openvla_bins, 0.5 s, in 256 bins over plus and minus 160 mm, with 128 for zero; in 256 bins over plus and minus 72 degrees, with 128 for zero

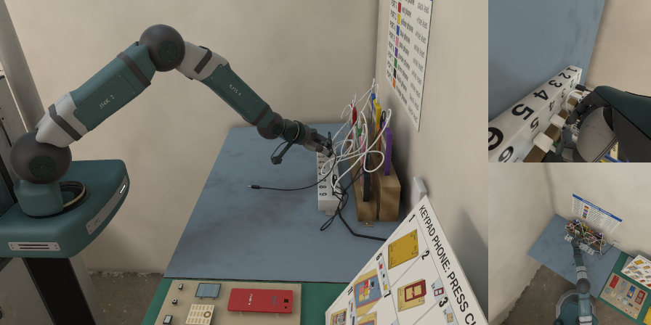R 269 -29 1161, 87 49 0, 20 -37 91, 4, tips 18 33 107, 18 60 107, 6 43 74. Base. Camera 606, -11 -88 -46

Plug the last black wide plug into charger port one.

128 128 129 128 128 128 0 128 132 128 128 124 128 128 128 128 128 128 128
